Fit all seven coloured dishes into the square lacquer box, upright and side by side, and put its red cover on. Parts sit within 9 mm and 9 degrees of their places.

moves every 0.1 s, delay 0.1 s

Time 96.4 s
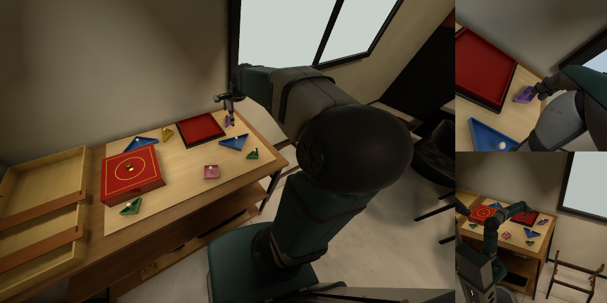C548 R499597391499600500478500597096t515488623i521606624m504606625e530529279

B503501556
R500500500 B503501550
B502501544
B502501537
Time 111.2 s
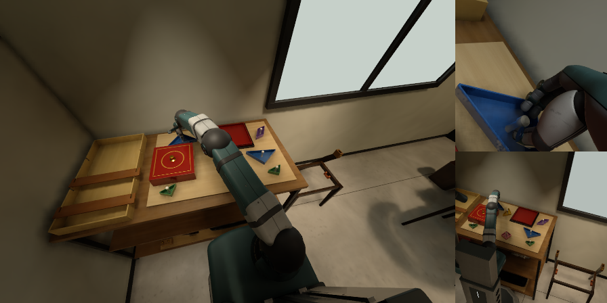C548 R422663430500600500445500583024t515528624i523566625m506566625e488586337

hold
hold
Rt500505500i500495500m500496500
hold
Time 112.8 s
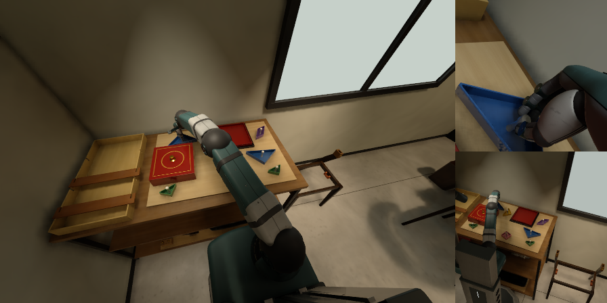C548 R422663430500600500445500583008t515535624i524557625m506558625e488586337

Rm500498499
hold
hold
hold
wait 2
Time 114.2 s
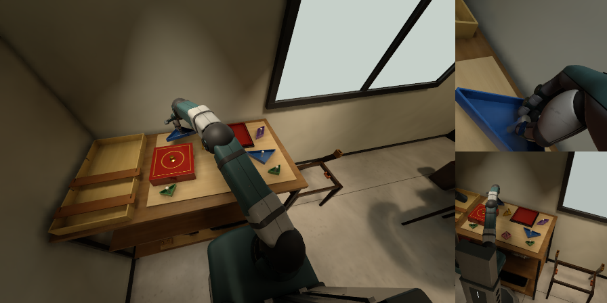C548 R425645428500600500445500584007t515535624i524556626m506558625e491574333

R539488469500502500500m500498499
R544495466500503500500
R545499465499503500500
R546500464499504499500
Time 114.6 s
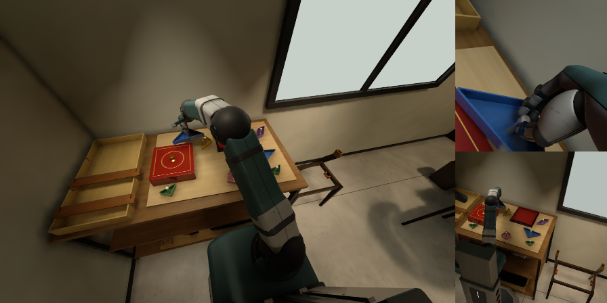C548 R442642414499600501449499586007t515535624i524556626m506558625e501553322

R546500464499504499500
R546500464499504499500
R547500464499504499500
R546499465499505499500
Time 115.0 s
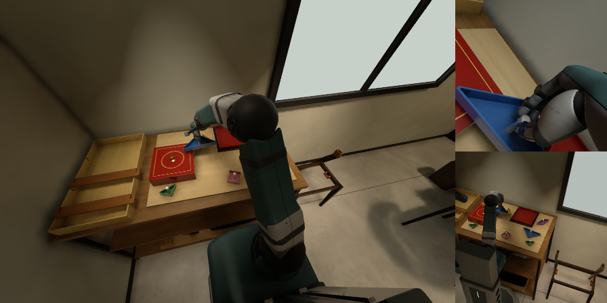C548 R461642399500600500454500589007t515535624i524556626m506558625e512541309

R546499465499505500500
R545501466500505500500
R538508472500504499500
R527516480499503499500
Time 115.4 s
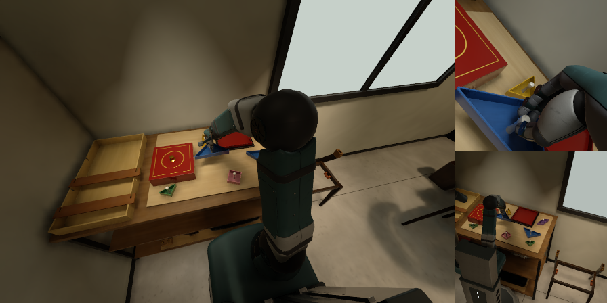C548 R478643385500600501460499592007t515535624i524556626m506558625e520534298

R515520491
R506519497499501500500
R502517500
R501516501
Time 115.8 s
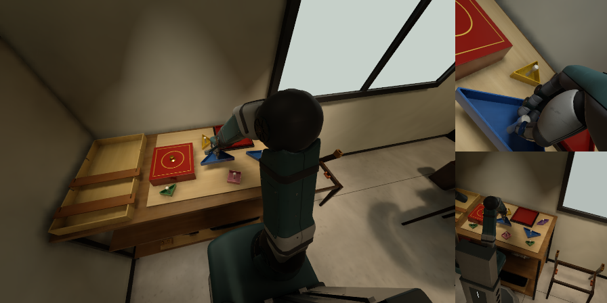C548 R482651382500600500462500592007t515535624i524556626m506558625e520535300

R501515501
R501516500500500500500
R500516500
R500516500
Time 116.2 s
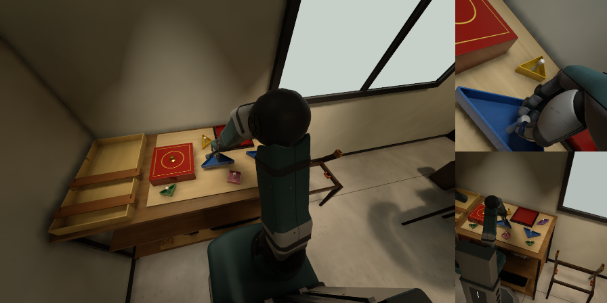C548 R482658382500600500462500592007t515535624i524556626m506558625e518537305

R500515500
R500514499
R500508499
hold
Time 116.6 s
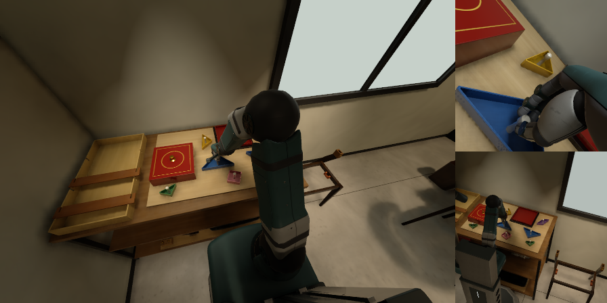C548 R482663382500600500462500592007t515534624i524556626m506558625e516540309

hold
R500500500t501505499m500499500
Rt500502500i500499500
Rt500499500i500501500m500501500
Rt500497500i500503500m500503500
Rt500495500i500506500m500506500
Rt500492499i500511500m500509500
Rt500496499i500509499m500505500
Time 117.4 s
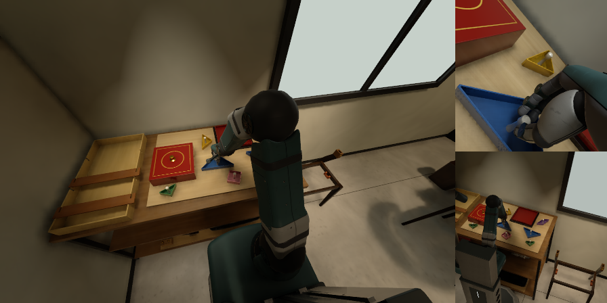C548 R482663382500600500462500592015t515530625i524560626m507562625e516540309

Rt500498500i500505499
Ri500500499
Ri500499500
hold
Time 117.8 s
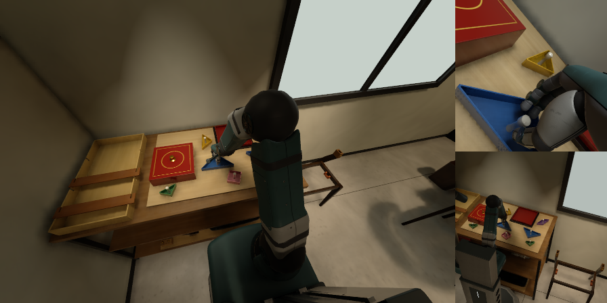C548 R482663382500600500462500592024t515527625i524566625m507566625e516540309

R500499501
R500496501
R501489500
R500481500500499499500
R497478504500495496500
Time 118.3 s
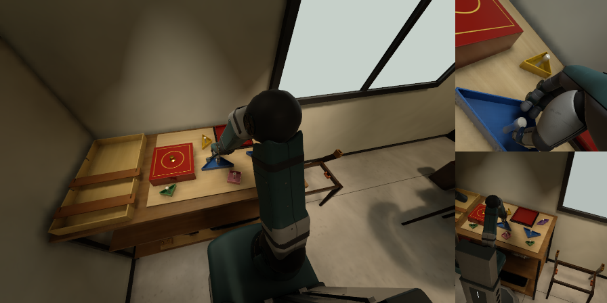C548 R482659382501600500461500592024t515527625i524566625m507566625e517538306

R493480510499489492500
R489489517498481486500
R486496521498475483500
R485501522498472482500
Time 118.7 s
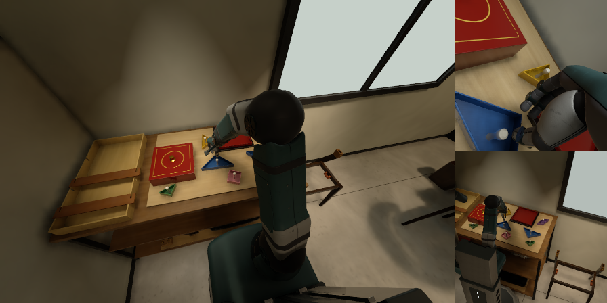C548 R479654389518598500441511580024t515527625i524566625m507566625e515539308

R485502522497471482500
R486502522497471483500
R486502522497470484500
R486501521497470485500
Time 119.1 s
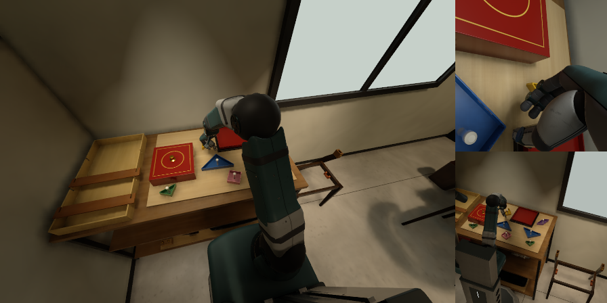C548 R474654398540591509418531548024t515527625i524566625m507566625e509546317

R487501521497470486500
R488502521496470487500
R488502521495469488500
R488502522495468488500t500501500
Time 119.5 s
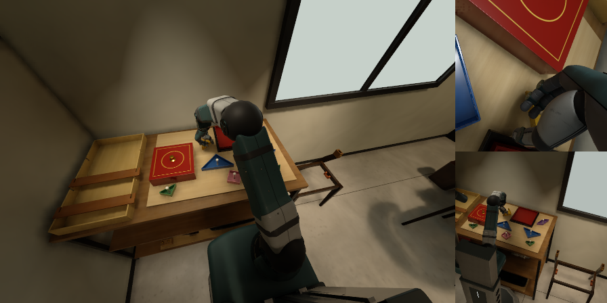C548 R469654408550583523414550508024t515527625i524566625m507566625e503556326

R488502522495468489500
R489501522494469491500
R490501522494469491500
R490501523493468492500
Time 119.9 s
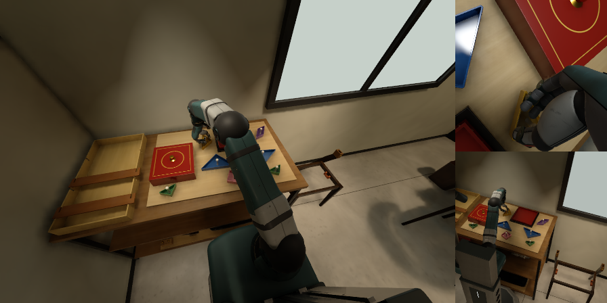C548 R464655417547579539428560466023t515528625i524566625m507566625e498570335

R491501523493469493500
R493500519494475495500
R495500514496482497500
R497499507498491499500
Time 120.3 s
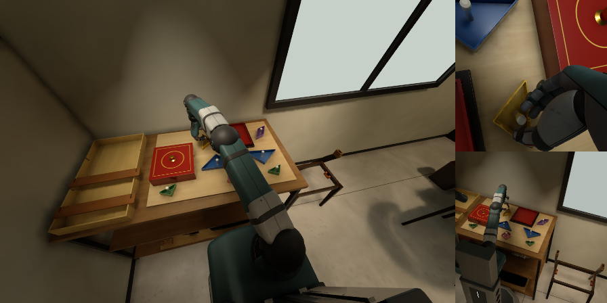C548 R460655425537580547450560438023t515528625i524566625m507566625e494590342

hold
hold
hold
R501505501
